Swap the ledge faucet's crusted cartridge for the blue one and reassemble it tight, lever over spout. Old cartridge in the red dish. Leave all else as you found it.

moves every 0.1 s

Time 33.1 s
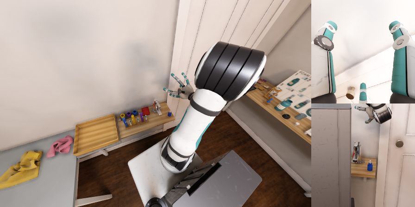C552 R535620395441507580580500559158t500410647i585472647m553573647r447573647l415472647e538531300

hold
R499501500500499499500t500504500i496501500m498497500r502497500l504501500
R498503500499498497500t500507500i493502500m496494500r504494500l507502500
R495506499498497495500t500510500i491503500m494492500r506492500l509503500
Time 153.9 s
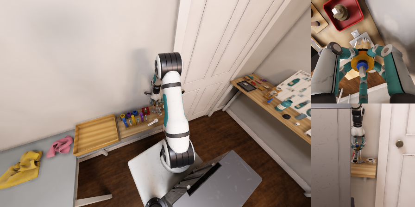C552 R503696413500600501590500545042t500470644i527491645m516523645r484525644l471491644e515557346

R500497497500501500500
hold
hold
R500499499500500500500
hold
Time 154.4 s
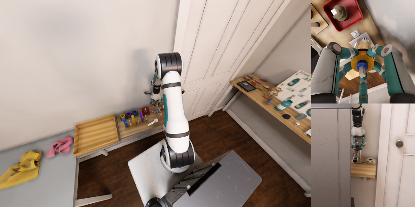C552 R503696413500600500590500544042t500471644i527492645m516523644r483525644l471491644e515557346

hold
Ri458515465l543516465
Rt500522489i468512479m479472478r518471480l533513479
R500497498t500507498i489504496m493491496r506490496l511504496
R501497497501499500500t500499500i500500501m500500501r500499500l500500501
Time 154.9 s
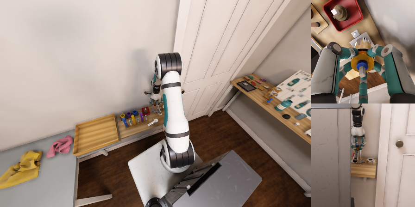C552 R503696414500600500590500544043t500470644i527492645m517523645r483525645l470491645e515557347

R501497497500498500500i500500499m500500499r500500499
R500498498500497500500t500500499i500500499m500500499r500500499l500500499
R500499498500495500500t500500499r500500499l500500499
R501498498500488500500
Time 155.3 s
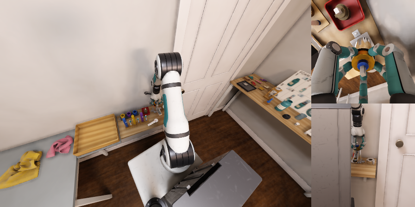C552 R503695413500600500588500548048t500468644i530491646m518526646r482527645l469490645e515557346

R501498499500471500500
R500499499500456500500i498500499r500499500
R500499499500450500500i497499499m499497499
R500499499500450500500i497499498m499497498r501499500
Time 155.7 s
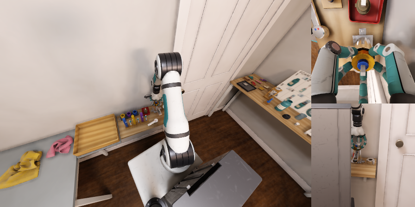C552 R503695413500600500547500588048t500468644i530491646m518526646r481527645l469490645e515557346

R501499499500465500500i496499498
R501499498500484500500m499496498
R501499498500495500500r501498499
Ri496500499
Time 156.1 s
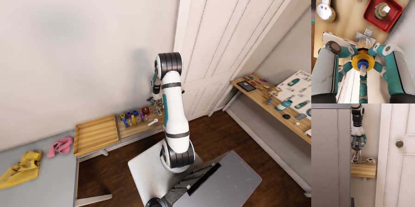C552 R503695413500600500515500599048t500468644i530490645m518526645r482527645l469490645e515556346

Rr502498499
Rm499495499
Rt500495503i501499501m502501501r497502502l498499502
Rt500498503i503499501m503502501r497503502l501500501
